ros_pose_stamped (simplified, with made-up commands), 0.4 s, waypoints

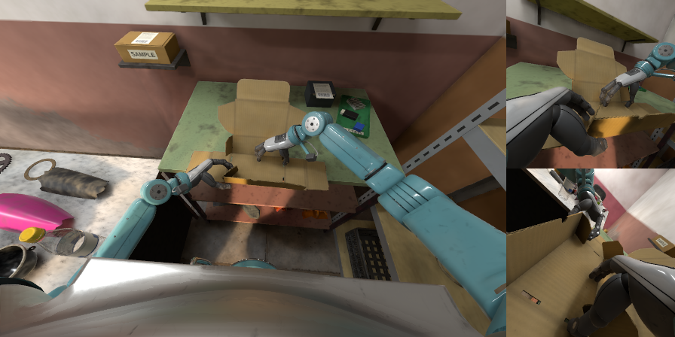R 520 -40 815, 2 3 -100, 13 99 3, 85, tips 16 -3 123, 21 95 125, 4 100 125. L 423 107 836, 2 -83 -55, -100 3 -8, 48, tips 15 -16 124, 21 -79 125, 4 -78 125. Base. Head 4 57. Camera 140 5 1339, 54 4 -84, 7 -100 0
right_pose: {position: {x: 0.5203, y: -0.0396, z: 0.8154}, orientation: {x: 0.066, y: 0.998, z: 0.016, w: 0.009}}
right_gripper: {position: 0.0852}
right_thumb: {thumb_x: 0.0159, thumb_y: -0.0027, thumb_z: 0.1226}
right_index: {index_x: 0.0207, index_y: 0.0955, index_z: 0.1255}
right_middle: {middle_x: 0.0038, middle_y: 0.0995, middle_z: 0.1252}
left_pose: {position: {x: 0.4232, y: 0.1068, z: 0.8356}, orientation: {x: 0.602, y: -0.644, z: 0.353, w: 0.313}}
left_gripper: {position: 0.0477}
left_thumb: {thumb_x: 0.0151, thumb_y: -0.0158, thumb_z: 0.1242}
left_index: {index_x: 0.0210, index_y: -0.0789, index_z: 0.1250}
left_middle: {middle_x: 0.0042, middle_y: -0.0782, middle_z: 0.1254}
base: {forward: 0.0000, left: 0.0000, turn_left: 0.000}
head: {pan: 0.070, tilt: 0.998}

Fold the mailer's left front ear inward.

right_pose: {position: {x: 0.5158, y: -0.0460, z: 0.8001}, orientation: {x: 0.067, y: 0.998, z: 0.000, w: 0.000}}
right_gripper: {position: 0.0704}
right_thumb: {thumb_x: 0.0190, thumb_y: -0.0035, thumb_z: 0.1226}
right_index: {index_x: 0.0211, index_y: 0.0951, index_z: 0.1255}
right_middle: {middle_x: 0.0049, middle_y: 0.0869, middle_z: 0.1262}
left_pose: {position: {x: 0.4397, y: 0.1501, z: 0.8357}, orientation: {x: 0.625, y: -0.648, z: 0.338, w: 0.273}}
left_gripper: {position: 0.0472}
left_thumb: {thumb_x: 0.0150, thumb_y: -0.0157, thumb_z: 0.1242}
left_middle: {middle_x: 0.0043, middle_y: -0.0785, middle_z: 0.1252}
base: {forward: 0.0001, left: -0.0001, turn_left: 0.000}
